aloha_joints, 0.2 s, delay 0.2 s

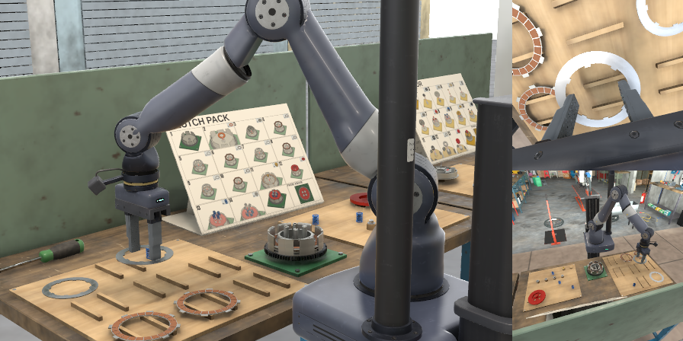R joints -40 40 84 0 56 122, 426 304 962, 0 0 -100, 99 13 0, 55. Torso joints 546. Base. Camera -747 916 1422, 78 -58 -23, -60 -80 -2
[-0.691, 0.703, 1.459, 0.003, 0.977, 2.133, 0.50, 0.546, 0.000, 0.000, 0.000]

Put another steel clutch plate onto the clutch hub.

[-0.509, 0.581, 1.670, -0.001, 0.892, 1.952, 0.53, 0.546, 0.000, 0.000, 0.000]
